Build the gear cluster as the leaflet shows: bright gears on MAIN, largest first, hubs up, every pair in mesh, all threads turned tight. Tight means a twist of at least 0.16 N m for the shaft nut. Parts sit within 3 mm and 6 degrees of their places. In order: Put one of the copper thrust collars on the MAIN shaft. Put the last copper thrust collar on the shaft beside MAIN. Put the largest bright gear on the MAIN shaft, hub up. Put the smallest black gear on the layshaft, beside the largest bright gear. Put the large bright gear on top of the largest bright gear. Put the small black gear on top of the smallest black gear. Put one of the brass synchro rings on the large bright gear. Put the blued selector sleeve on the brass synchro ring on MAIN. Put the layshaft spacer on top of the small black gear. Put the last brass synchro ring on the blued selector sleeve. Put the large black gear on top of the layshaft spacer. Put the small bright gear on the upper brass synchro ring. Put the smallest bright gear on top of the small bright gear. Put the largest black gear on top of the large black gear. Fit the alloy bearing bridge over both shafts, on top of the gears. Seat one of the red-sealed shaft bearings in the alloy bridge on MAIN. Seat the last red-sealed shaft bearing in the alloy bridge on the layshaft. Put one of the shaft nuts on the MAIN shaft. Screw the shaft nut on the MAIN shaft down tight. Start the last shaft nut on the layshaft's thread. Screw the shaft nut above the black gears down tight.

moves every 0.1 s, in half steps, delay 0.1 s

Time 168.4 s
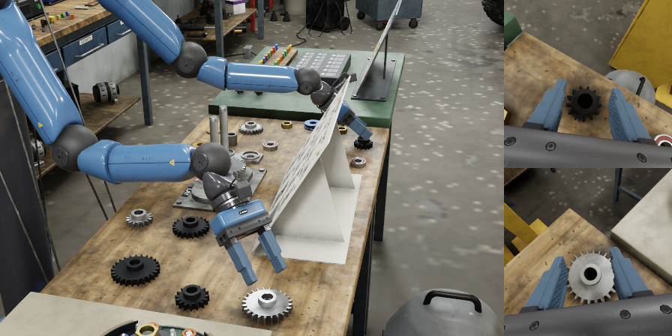C525 R506662492543568441420499441054e408627561 L579670677573568508511500401054e457615679

L502514501500500500460
L500508500500500500460
L498504501500500500460
hold
L500500500
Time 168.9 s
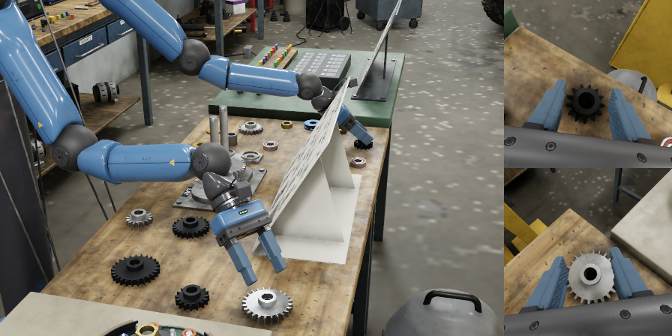C525 R506662492543568441420499441054e408627561 L579673677573568508511500401049e459613679

L500498500500500500460
L500498500500500500490
L500498500500500500490
L500498500500500500490
L498484499
L498466499
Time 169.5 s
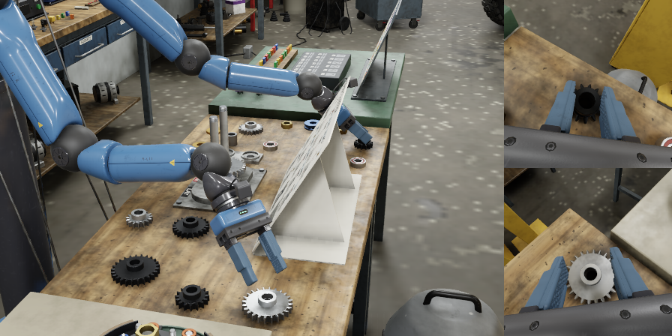C525 R506662492543568441420499441054e408627561 L579673677572568508511500401033e459613679

L489448491
L472434481
L449426466
L431426453
L420430443500502500500
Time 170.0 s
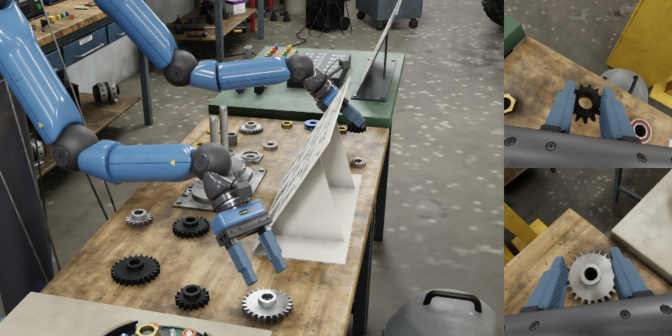C525 R506662492543568441420499441054e408627561 L571657672572568508511500401033e451620677

L414432436500504500500
L410436436500504500500
L407440434500506500500
L406444430500508500500
L408446430500508500500
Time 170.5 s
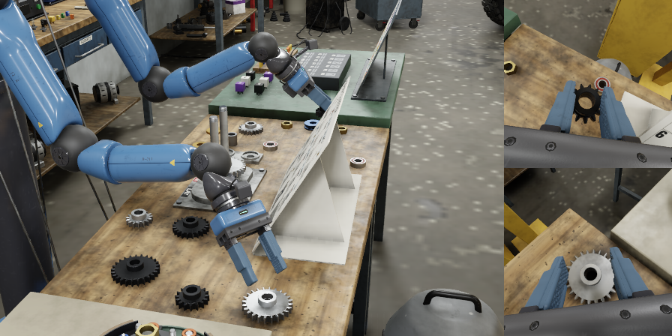C525 R506662492543568441420499441054e408627561 L547639654573568505507500400033e435629673

L406446428500510500500
L406448428500512500500
L406452428500512500500
L403454427500514500500
L401458425500516500500
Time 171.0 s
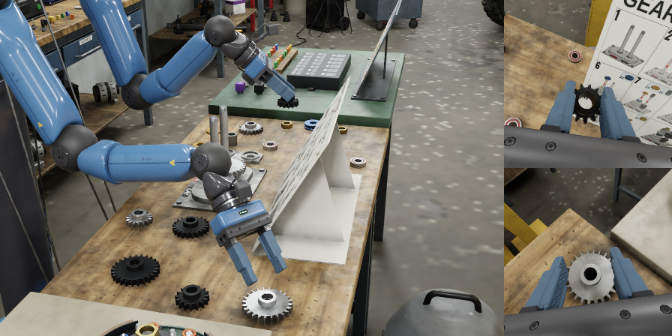C525 R506662492543568441420499441054e408627561 L521625635573568497497500400033e424633669

L400462424500518500500
L398468424500518500500
L396474425500520500500
L399484428500520500500
L405496435500520500500
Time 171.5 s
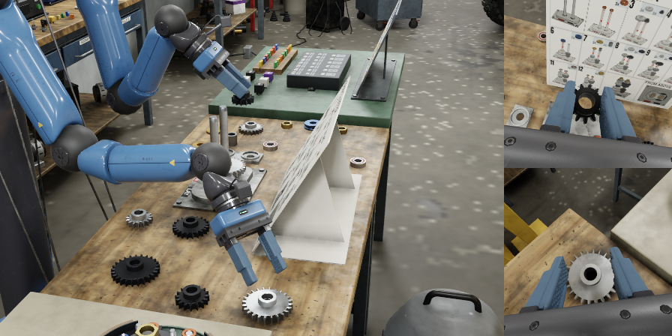C525 R506662492543568441420499441054e408627561 L493617615572568485479500402033e415635664

L424504448498516501500
L446506463498510501500
L469506479500506500500
hold
hold
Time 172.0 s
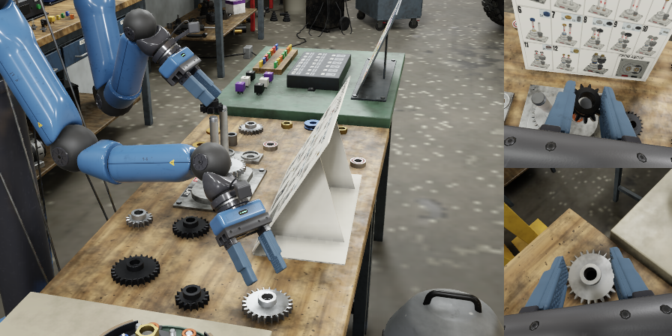C525 R506662492543568441420499441054e408627561 L478618605570568477469500405033e408636664

hold
hold
R492498510 L501504496
R489498520 L504510493
R488500524 L503514497
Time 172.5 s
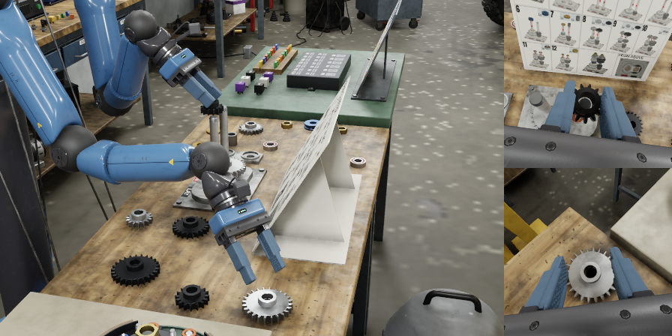C525 R505662494543568441420500441054e407628561 L479619604570568477469500405033e408636664

R489498522 L502514499
R493498512 L500516500
R497498503 L498518501
L498522501
R500500500 L498528501
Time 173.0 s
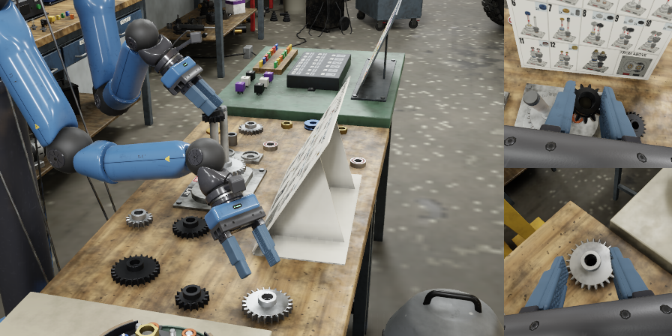C525 R503661497543568441420499441054e405629564 L479624604570568477469500405033e406637667

L498534501
L498542501
L498552501
L498562501
L498568501
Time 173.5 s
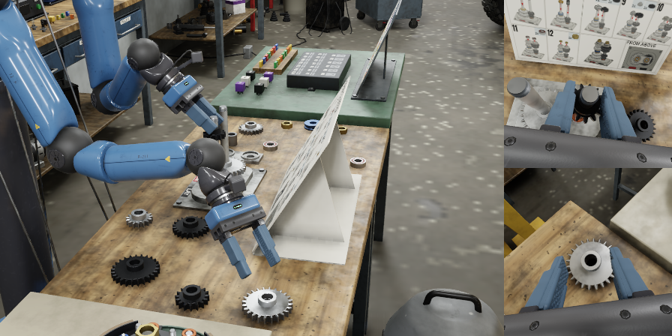C525 R503661497543568441420499441054e405629564 L479636604570568477469500405033e402638673

L498570501
L498572501
L498568501
L498554501
L498538501
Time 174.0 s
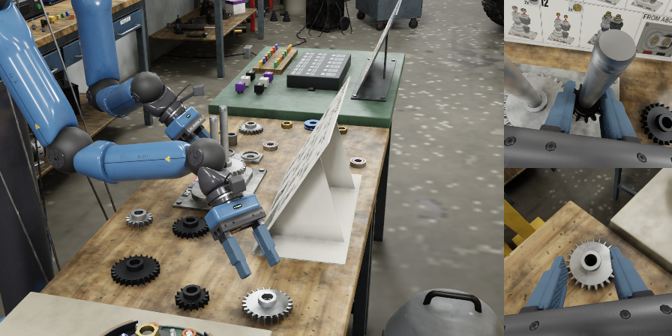C525 R503661497543568441420499441054e405629564 L479655604570568477469500405033e398639681

L498526501
L498520501
L498518501
L498518501
L498510501
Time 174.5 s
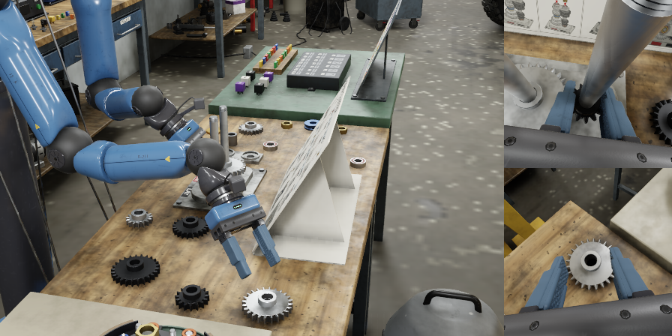C525 R503661497543568441420499441054e405629564 L479662604570568477469500405033e396639683

hold
L498498501
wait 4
R499498502
hold
hold
hold
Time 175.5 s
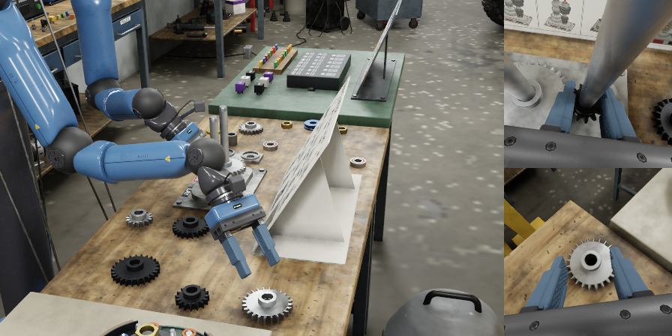C525 R503661498543568441420499441054e405629564 L479663604570568477469500405033e396639683

R504510493 L498500501500500500515
R512522482 L499500498
R515530479
R514534482
R509532487
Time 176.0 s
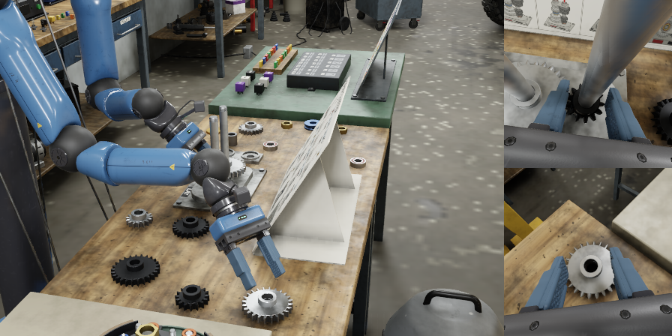C525 R505667494543569441419499441054e407628562 L479663603570568477469500405048e396639683

R504524493499500498500 L496496501
R501518498 L483484507
R500514500500500500460 L467468515501498502518
R500506500500500500460 L450454538501488504500
R500502500500500500460 L442452568502476508500
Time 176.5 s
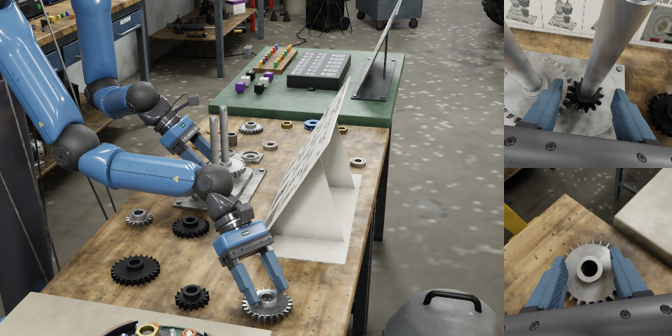C525 R506673493543568441419500441054e409627561 L474658606569569479471500404066e395639685

R500498500500500500460 L460476602503462510500
R501498502500500500466 L481504628501450510500
L493520641500442506500
L495526642501438502500
L492528643501434498500
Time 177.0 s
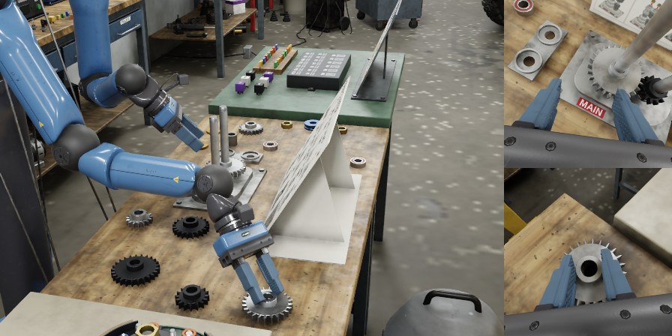C525 R506673493543568441419500441034e409627561 L466657637567574508513499401066e388638697

R499494502 L485526641503430495500
R499480504500496500500 L479524634507428494500
R497458513500492500500 L473522621509432494500
R491440542499488498500 L474520594507444494500
R481430574499484498500 L480518564505458495500
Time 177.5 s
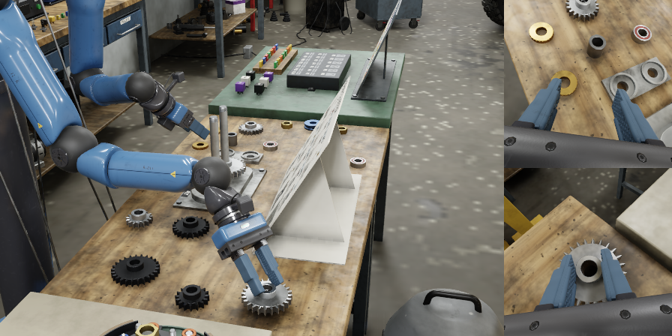C525 R506668495545569443422500438034e407628561 L461663672552570549568500427066e380635704

R476426596498482499500 L489510534501476498500
R475428604498484499500 L495504512500492500500
R476432608500484500500
R476434610500484500500
R476434610499484498500
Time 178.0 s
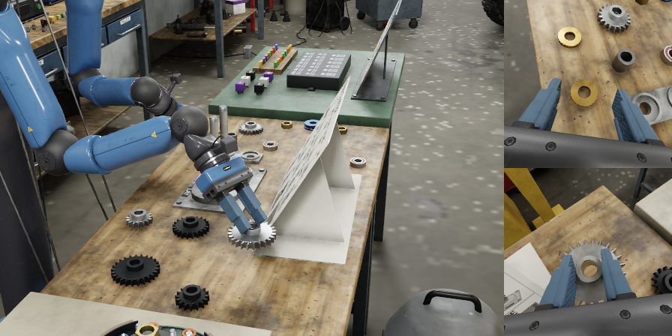C525 R499648525554569452434500425034e394634573 L459665678546568557578500438066e378635703

R476434610499484498500
R477434612499484498500
R477436614498482499500
R477438614500480500500
R479440614500480500500
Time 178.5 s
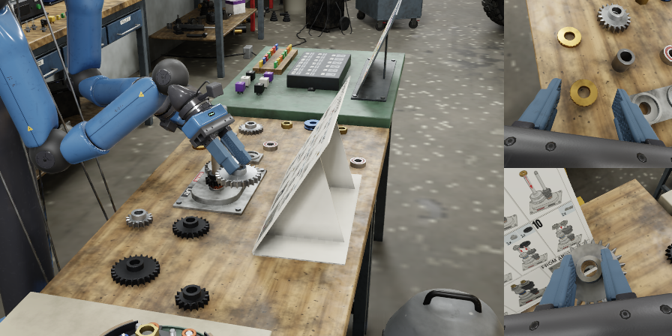C525 R493633552561568460445500416034e390636578 L459665678546568557578500438066e378635703

R480440615499480498500
R480442617499478498500
R481446621500474500500
R482452625500470500500
R483464629499468498500
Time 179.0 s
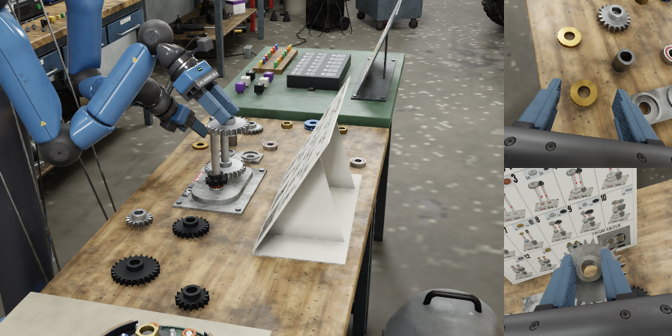C525 R488618584568569474465499406034e393635585 L459665678546568557578500438066e378635703

R483476629499464498500
R484492623502464499500
R484506610502468499500
R486512585500478500500
R489510557499486498500
